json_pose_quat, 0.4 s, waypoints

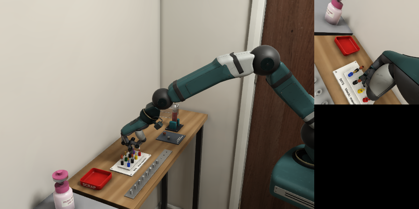R 580 411 67, 0 0 -100, 80 60 1, 0, tips 22 44 80, 18 47 124, 6 43 74. Camera -141 1071 661, 62 -69 -39, -74 -67 0
{"arm": {"position": [0.580, 0.411, 0.067], "rotation": [0.001, 0.446, 0.895, 0.002], "gripper": 0.000, "thumb": [0.022, 0.044, 0.080], "index": [0.018, 0.047, 0.124], "middle": [0.006, 0.043, 0.074]}}

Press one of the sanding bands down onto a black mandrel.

{"arm": {"position": [0.579, 0.410, 0.050], "rotation": [0.000, 0.446, 0.895, 0.000], "index": [0.017, 0.048, 0.125], "middle": [0.006, 0.044, 0.074]}}
